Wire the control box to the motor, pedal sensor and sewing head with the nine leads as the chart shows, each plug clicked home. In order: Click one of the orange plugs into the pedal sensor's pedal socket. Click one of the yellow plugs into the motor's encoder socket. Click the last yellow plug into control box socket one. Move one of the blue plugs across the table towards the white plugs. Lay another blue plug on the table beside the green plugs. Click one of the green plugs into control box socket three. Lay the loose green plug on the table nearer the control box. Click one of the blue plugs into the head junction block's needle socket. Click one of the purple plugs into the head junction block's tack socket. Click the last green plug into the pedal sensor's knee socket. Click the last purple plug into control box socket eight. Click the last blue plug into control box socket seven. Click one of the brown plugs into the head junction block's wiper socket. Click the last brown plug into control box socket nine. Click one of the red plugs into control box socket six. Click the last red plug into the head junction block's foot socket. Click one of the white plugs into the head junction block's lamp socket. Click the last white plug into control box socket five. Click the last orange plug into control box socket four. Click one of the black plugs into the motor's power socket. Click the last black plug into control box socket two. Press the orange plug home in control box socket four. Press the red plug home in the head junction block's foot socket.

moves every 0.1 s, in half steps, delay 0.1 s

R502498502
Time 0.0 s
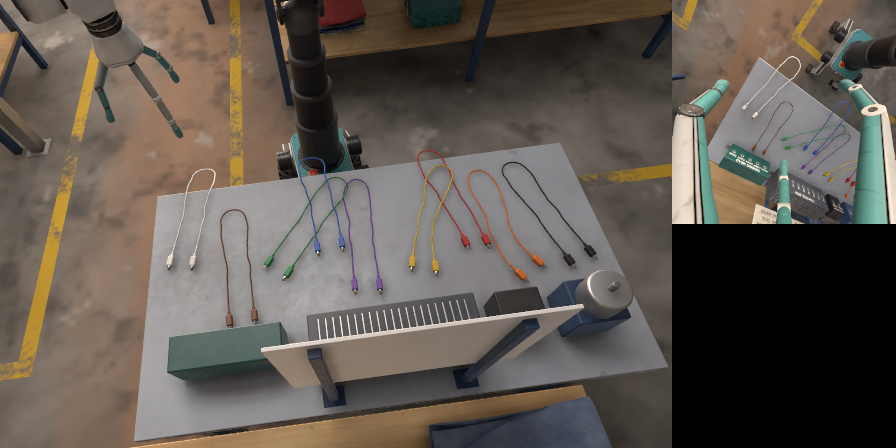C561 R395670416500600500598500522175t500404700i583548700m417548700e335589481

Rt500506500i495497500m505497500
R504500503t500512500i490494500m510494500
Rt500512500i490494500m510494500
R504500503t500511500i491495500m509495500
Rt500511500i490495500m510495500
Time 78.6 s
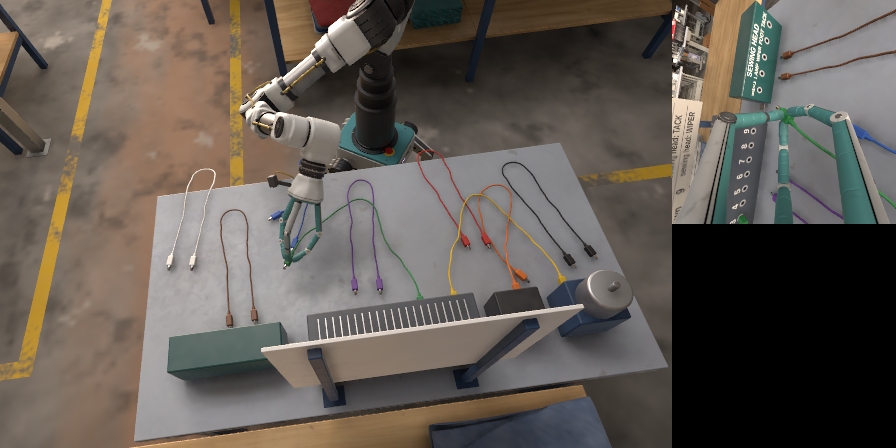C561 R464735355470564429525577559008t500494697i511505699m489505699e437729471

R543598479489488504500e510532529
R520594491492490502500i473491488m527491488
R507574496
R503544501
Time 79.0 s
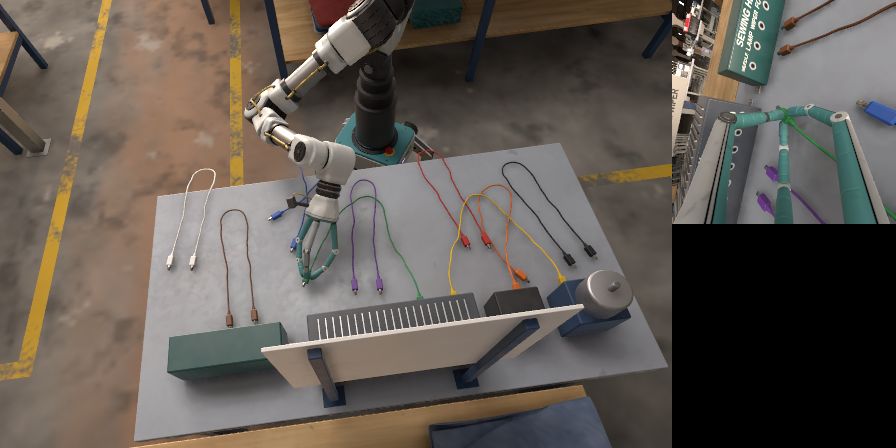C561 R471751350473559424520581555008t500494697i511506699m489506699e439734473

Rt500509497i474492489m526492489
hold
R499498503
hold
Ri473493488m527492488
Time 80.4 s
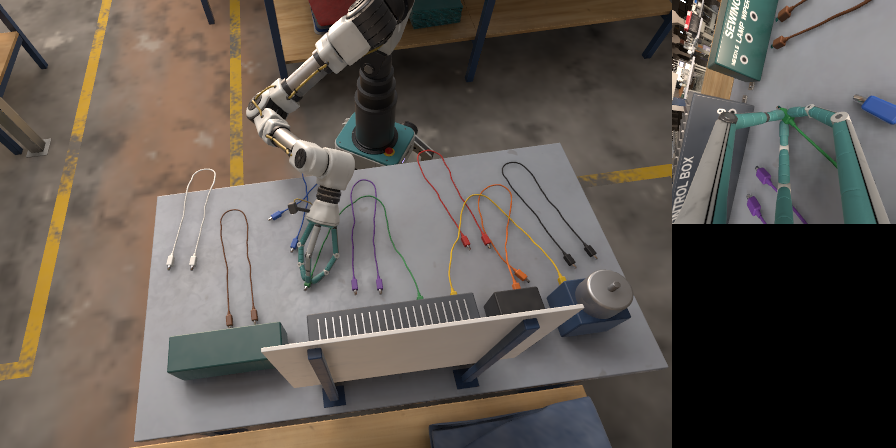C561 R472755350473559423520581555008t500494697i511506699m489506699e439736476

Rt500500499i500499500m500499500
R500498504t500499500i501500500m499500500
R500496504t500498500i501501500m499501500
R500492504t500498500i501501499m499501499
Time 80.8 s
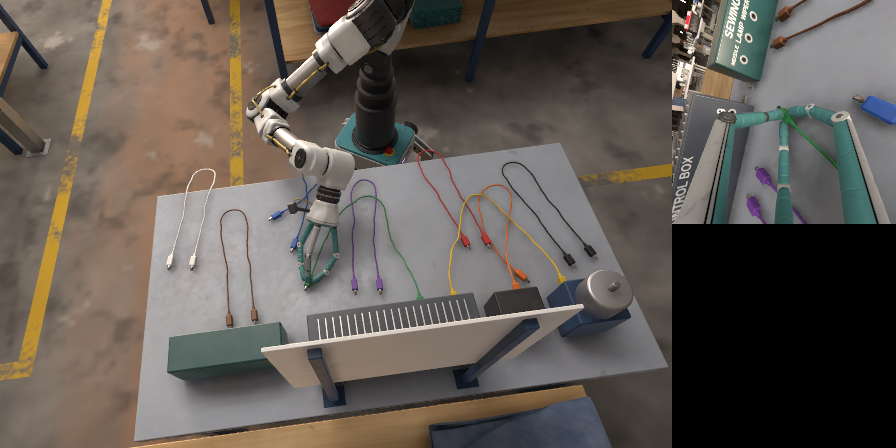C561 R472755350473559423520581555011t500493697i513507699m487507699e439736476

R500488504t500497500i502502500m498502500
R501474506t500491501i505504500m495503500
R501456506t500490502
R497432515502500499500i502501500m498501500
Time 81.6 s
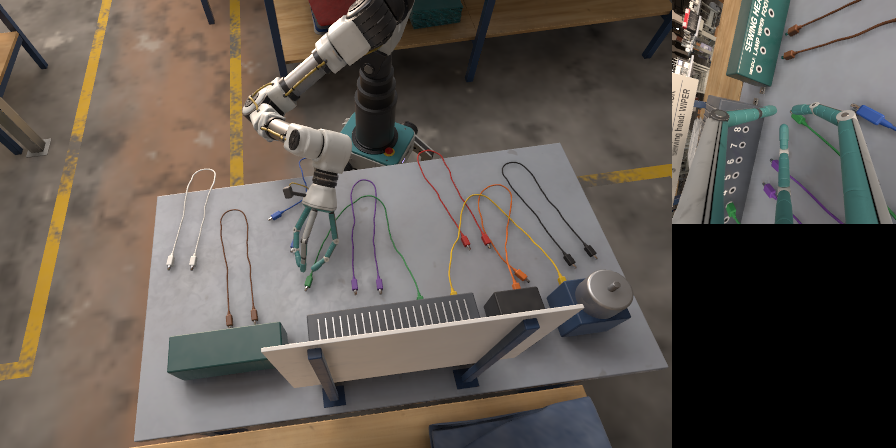C561 R471741355475561425520579558027t500480699i518510699m483510699e437732474

R469480620512496497500
R469510613511496496500
R470542594511496496500
R475562564511498496500
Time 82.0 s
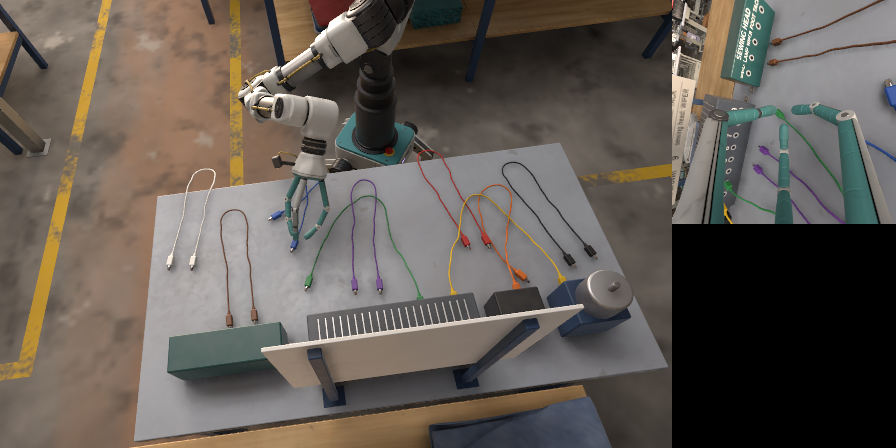C561 R466736374478567429520575564027t500480699i517510699m483510699e433731488

R483568531508498498500
R491552508
R497530499
hold
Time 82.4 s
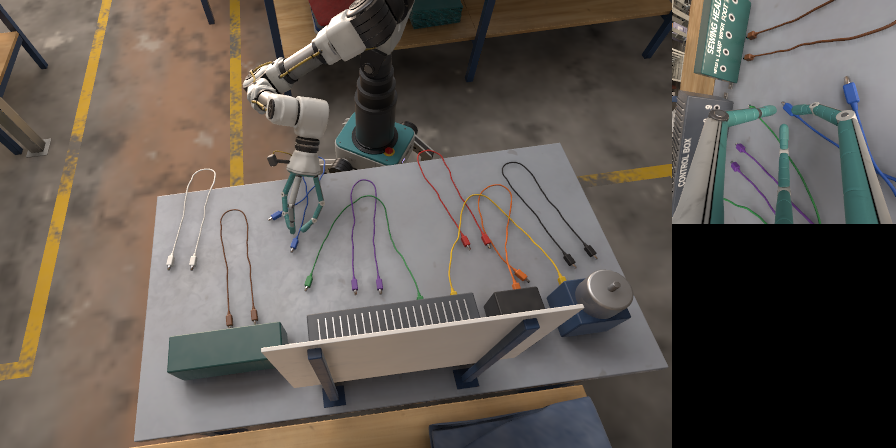C561 R463747382480570432520571568027t500480699i517510699m483510699e435735501

hold
hold
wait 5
R497512488500502500500
R495524475t500503500i499499500m502499500
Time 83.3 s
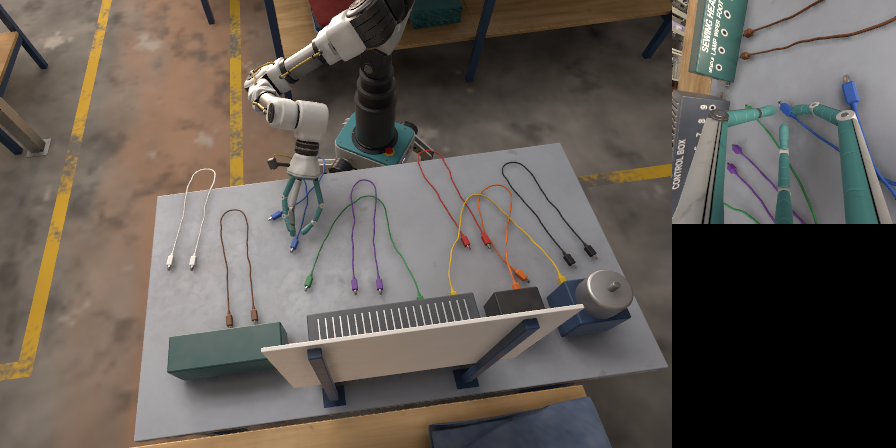C561 R463749382480571432520571568027t500480699i517510699m483510699e435735502

R493536472t500505500i497498500m504498500
R494534478t500505500
R496524489t500505500i497498500m503498500
Rt500505500i497498500m503498500
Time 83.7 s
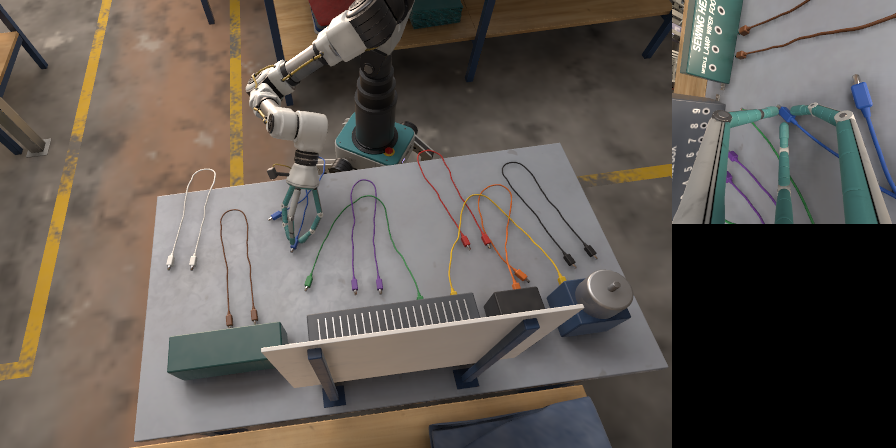C561 R461754378480571432521571568020t500485699i515509699m486508699e437737500

R500502500t500505500i497499501m503498501
Rt500501500i497499501m504499501
Rt500506497i493497497m507497497
Rt500513494i484492493m516492492
Rt500519492i476488489m523488488
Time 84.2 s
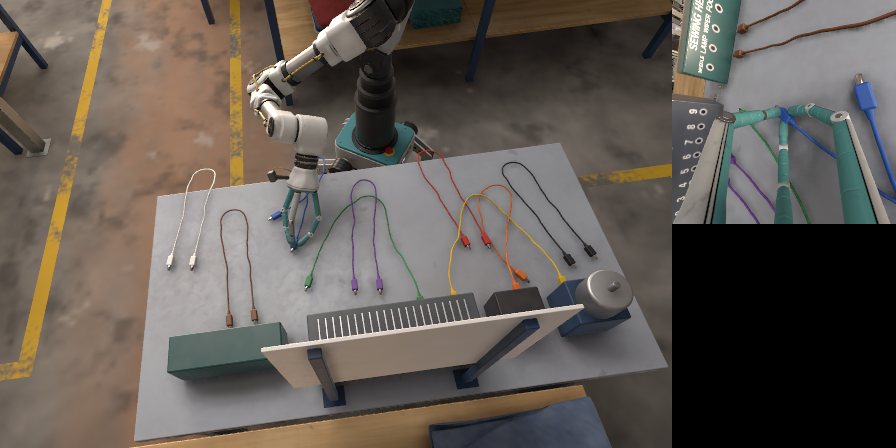C561 R461756377480571432520571567013t500488699i513506700m488506700e437738500

R501496502i477489490
R501482502t500516494m522489490
R501462502t500515495
R499430498498496501500t500512496i477489490m523489490
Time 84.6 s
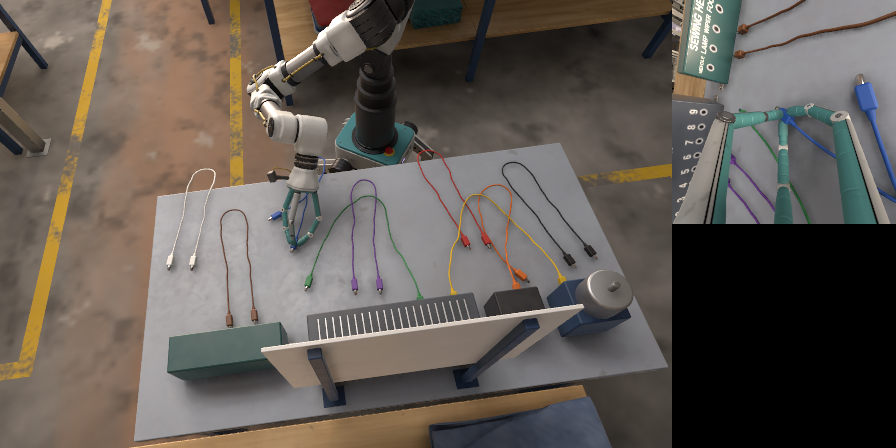C561 R461755377480571432521571567008t500493697i512505698m489505698e437738500

R494408490496490500500
R486402469494482501500
R479408445491478501500i476490489m524489489
R473432418491476501500
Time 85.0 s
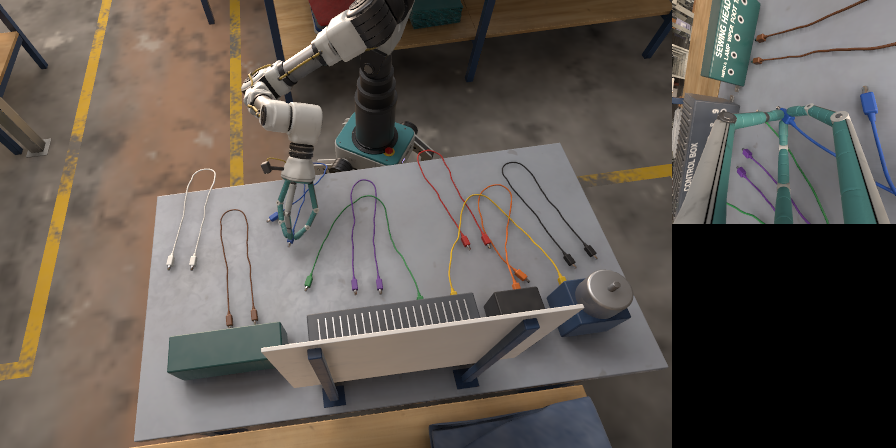C561 R460742375483569430517572567008t500494697i512505698m489505698e434733495

R467458401489476502500
R464480391489474502500
R462494388489474502500t500511496i475490489m525490489
R464506387488476500500
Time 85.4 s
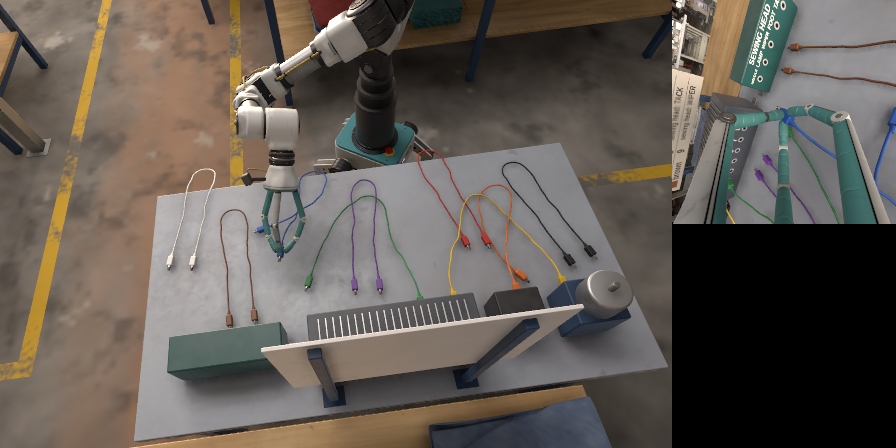C561 R456733358494566425507575566008t500494697i512505698m489505698e432728486

R467518389487476501500
R474536397487478501500
R481548409489480502500
R489552430492486502500
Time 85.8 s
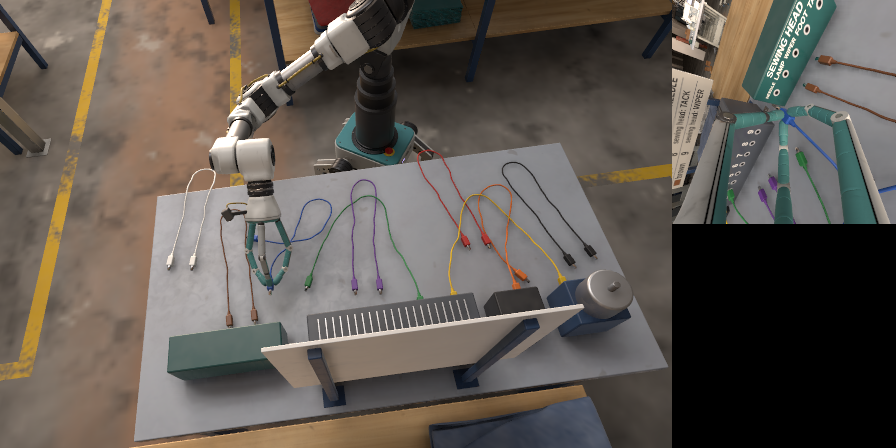C561 R451736338505561421497579561008t500494697i512505698m489505698e435728477

R498546453t500510497i474491489m526491489
R502530476
hold
hold
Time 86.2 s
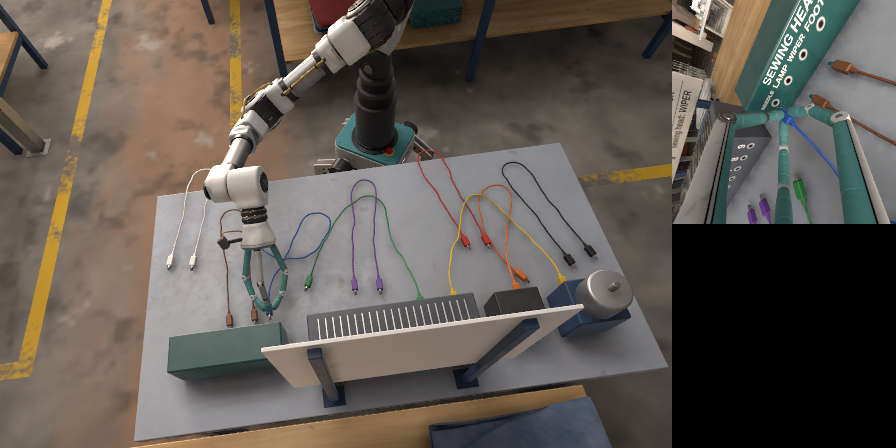C561 R450744328510559420493581559008t500494697i511506698m490505698e438730471

hold
hold
Rt500509497i474491488m527492488
R501496497502500499500
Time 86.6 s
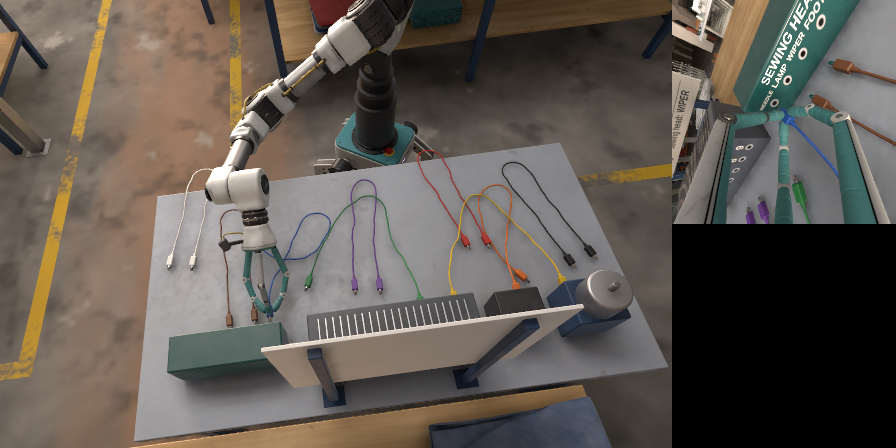C561 R450745327509559420493581558008t500494697i511506698m490506698e438731471

R504496486507502500500
R504494479i473492488m526492489
R506496478505502501500
R503496482503500501500
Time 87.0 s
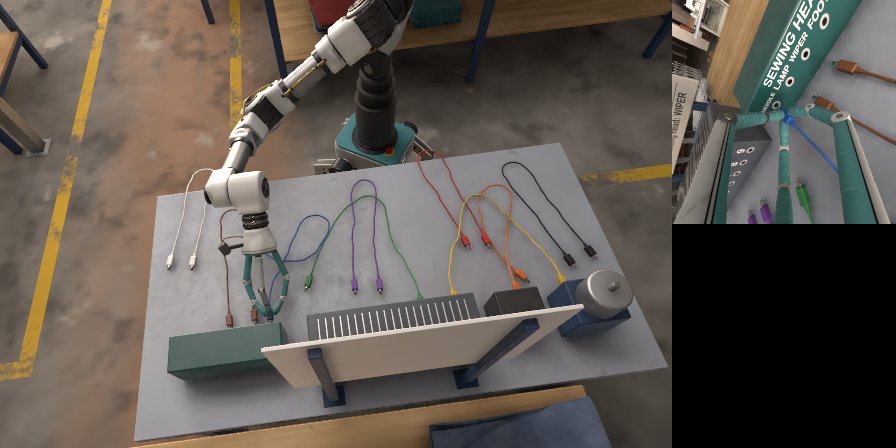C561 R450745325509561421493579561008t500494697i512506698m490506698e438729468

R503496485t500508498
hold
R501498495
hold
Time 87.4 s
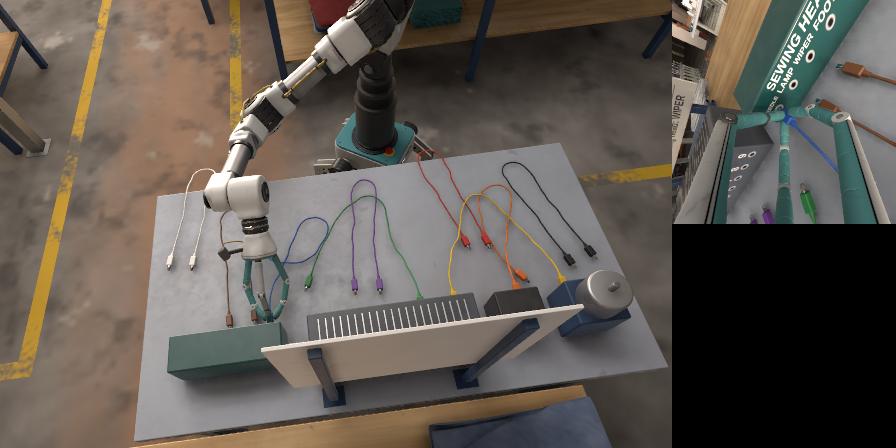C561 R450745322509562422493578562008t500495697i511507698m490507698e438727465

hold
R502498499t500506498i473491488m526492488
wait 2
R503496489t500513495i463485481m537485481
R503496482t500514494i461484479m539484479
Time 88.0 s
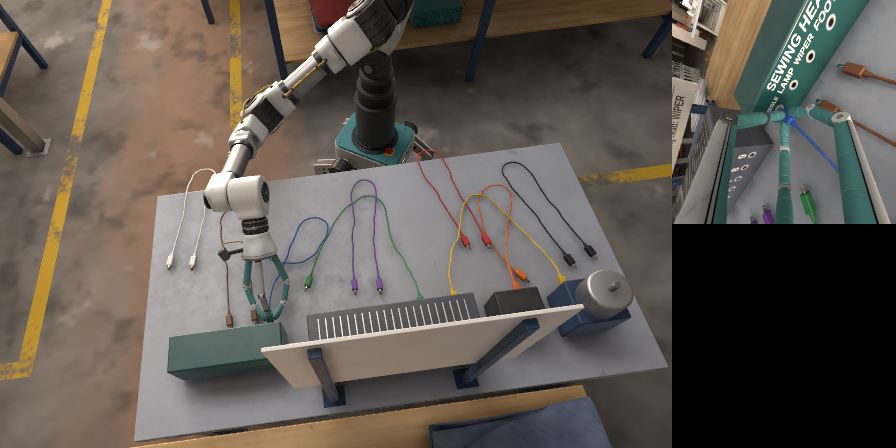C561 R450745322509562422493578562008t500495697i511507698m490507698e438727465

R502496480i460484478
R502496483t500512495i461484479m539484480
R503496485t500511496i462485480m537485481
R505494485
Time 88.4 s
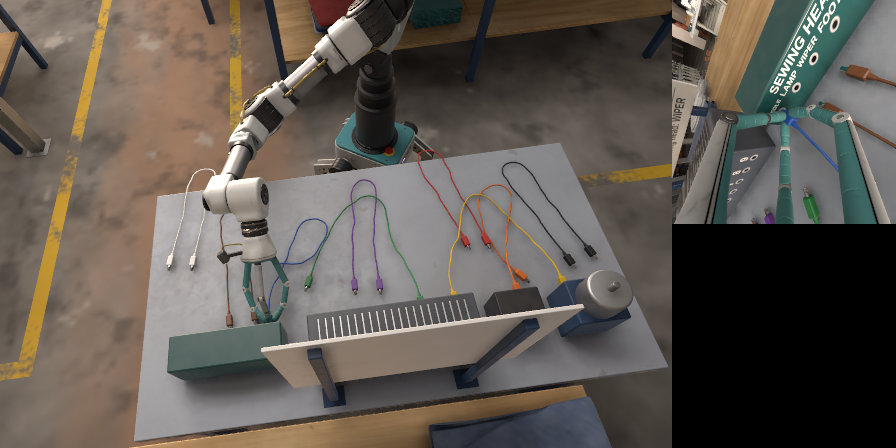C561 R450744321509562422493578562007t500498696i511508698m490508698e439726463

R506496487
R509500488t500509497m538484481
R506502490t500508497
R503502489
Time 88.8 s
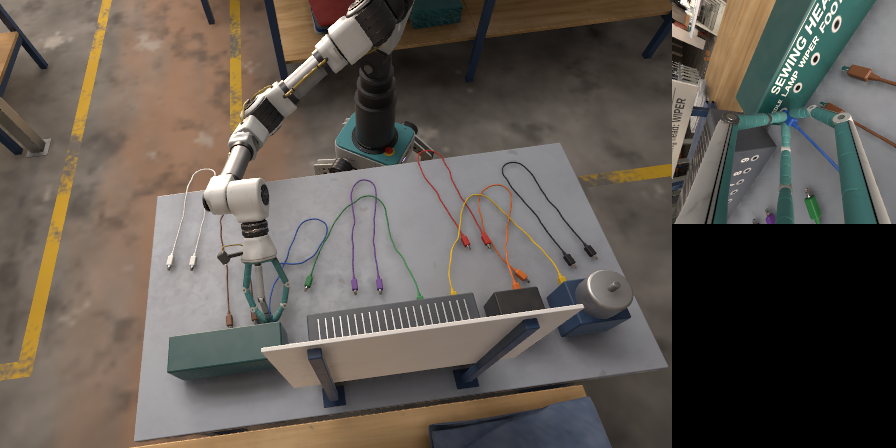C561 R451744320509563422493578562007t500498696i511509698m490509698e439726462

Rt500508497m538484480
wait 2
R501498502t500505499i464486482m536486483
R499498510t500504499i473490488m527490488
R500498512t500502499i491497497m509497497
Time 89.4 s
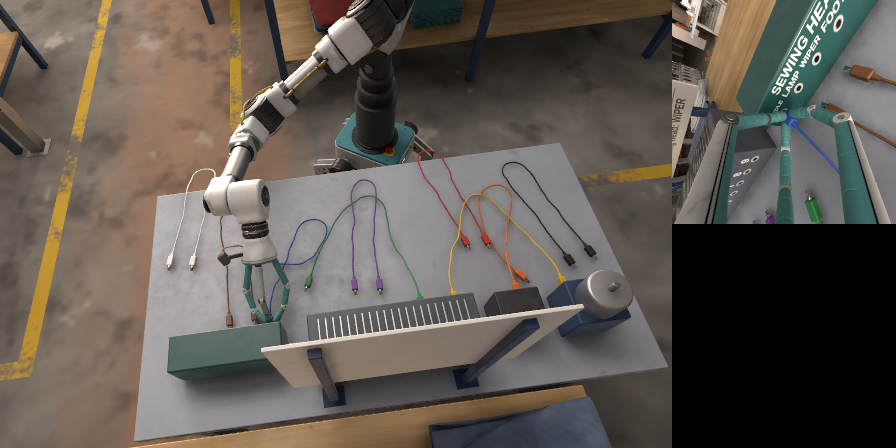C561 R451744320509562422493578562007t500497696i511509698m490509698e439726462

R500498512t500501499i500501500m500501500
Rt500501499i501502500m499502500
R500496512t500500499i501502500m499502500
Rt500499500i501502500m499502500
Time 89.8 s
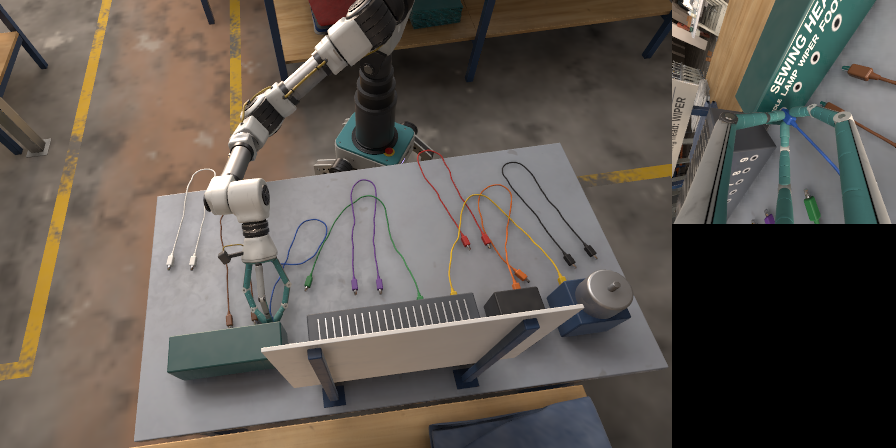C561 R451745320509562422493579561011t500495697i513509699m488509699e439726463

Rt500492500i504503500m495503500
R500490504t500486501i505502500m494503500
R500484507t500488502i505501501m495501501
R501470521i502499501m499499501
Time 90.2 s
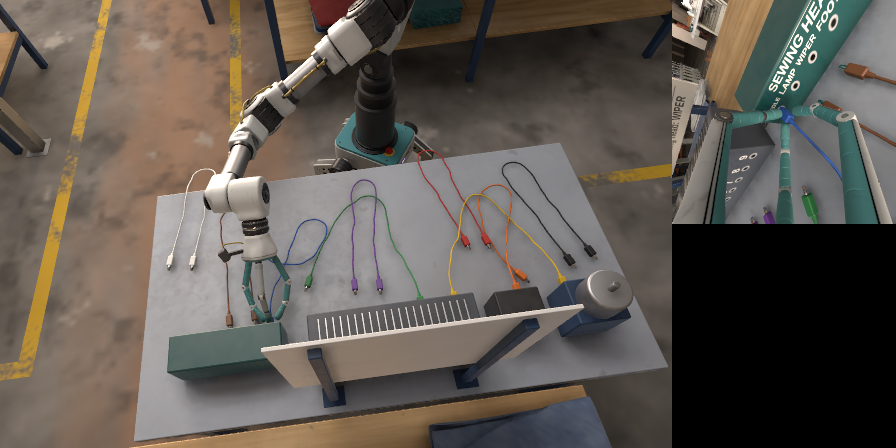C561 R451744322509562422493579561023t500487697i517512699m483512699e438727464

R503458537i499498501
R520446558502502499500t500499501m501498500
R542442571504502500500
R568450576e488494523
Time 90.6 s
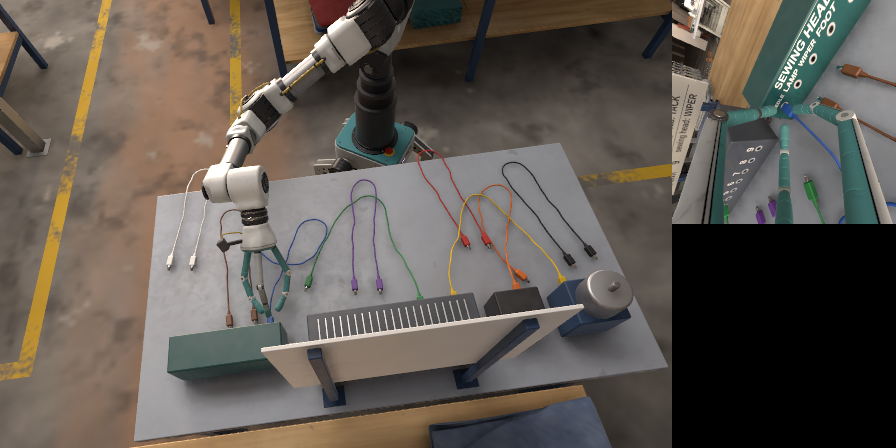C561 R451739327509562422493578562028t500480699i518510700m482511700e436725467

R589466573507502500500e494498513
R606480565507502500500
R614490560509502499500
R617494557507502500500
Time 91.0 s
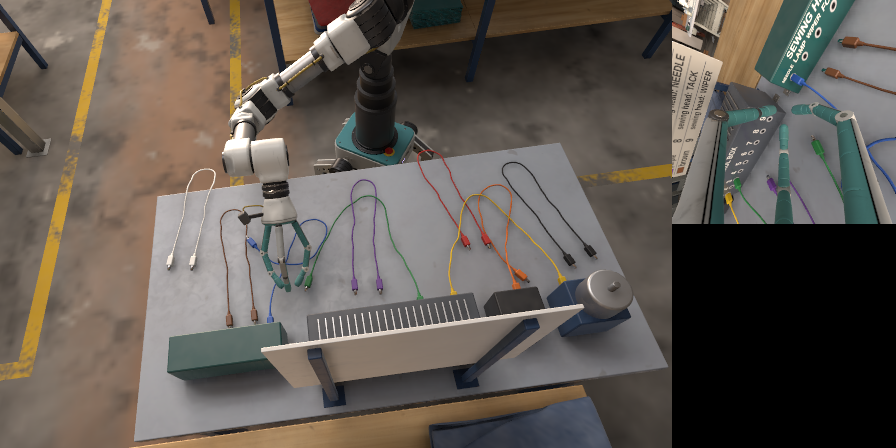C561 R465732339507564424494576564028t500480700i517510700m482510700e434724471

R617498557507502500500
R615508553507502500500
R612522548509502499500
R594550533509502499500
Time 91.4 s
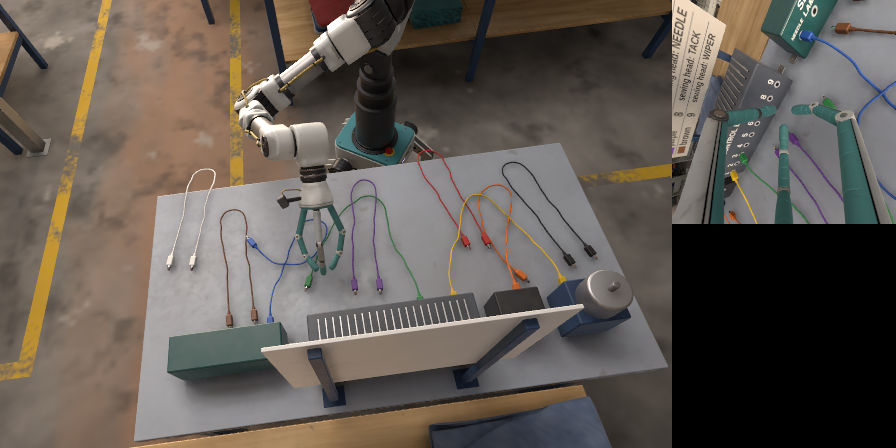C561 R485732349506567426495574567028t500480700i517510700m482510700e435723468

R574572519507502500500
R544578504
R522566498
R507540496502500499500
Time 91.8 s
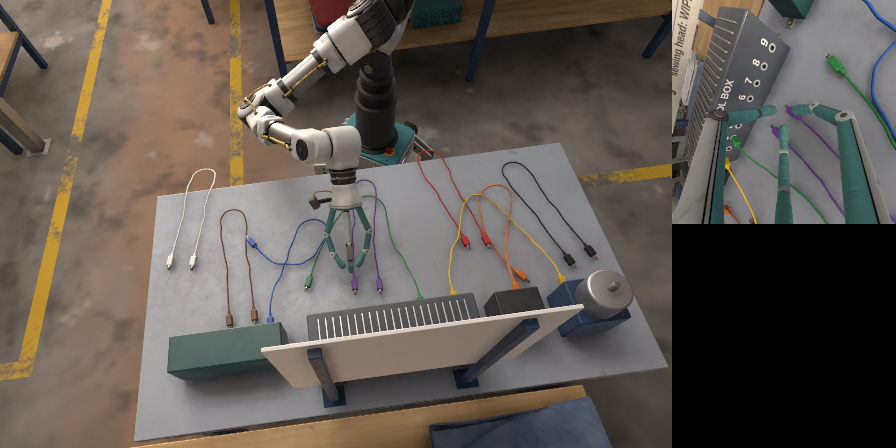C561 R499743353504570429495571570028t500480700i517510700m482510700e437725464

hold
R501502502
hold
hold
